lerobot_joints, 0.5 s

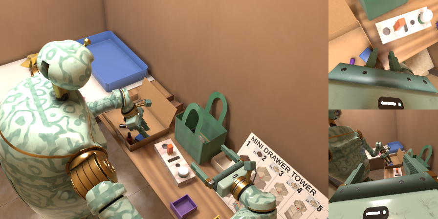R joints 32 64 -8 94 -63 110 -106, 402 -306 382, -10 99 -7, 99 11 0, 110. L joints 16 20 -33 135 66 -127 -122, 378 99 112, 38 -27 -88, -56 -83 1, 31. Torso joints 347. Base. Camera -27 -767 1180, 36 62 -70, 88 -48 2
{"right_j1.pos": 31.6, "right_j2.pos": 64.0, "right_j3.pos": -7.9, "right_j4.pos": 93.7, "right_j5.pos": -63.0, "right_j6.pos": 109.8, "right_j7.pos": -106.2, "right_grip.pos": 100, "left_j1.pos": 16.0, "left_j2.pos": 19.9, "left_j3.pos": -33.0, "left_j4.pos": 135.1, "left_j5.pos": 65.9, "left_j6.pos": -126.5, "left_j7.pos": -121.9, "left_grip.pos": 28, "t1.pos": 347.1, "forward.pos": 0.0, "left.pos": 0.0, "turn_left.pos": 0.0}

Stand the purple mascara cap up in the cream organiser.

{"right_j1.pos": 31.6, "right_j2.pos": 64.0, "right_j3.pos": -7.9, "right_j4.pos": 93.7, "right_j5.pos": -63.0, "right_j6.pos": 109.8, "right_j7.pos": -106.1, "right_grip.pos": 100, "left_j1.pos": -4.9, "left_j2.pos": 39.0, "left_j3.pos": -11.2, "left_j4.pos": 139.7, "left_j5.pos": 67.5, "left_j6.pos": -99.9, "left_j7.pos": -145.8, "left_grip.pos": 28, "t1.pos": 346.9, "forward.pos": 0.0, "left.pos": 0.0, "turn_left.pos": 0.0}
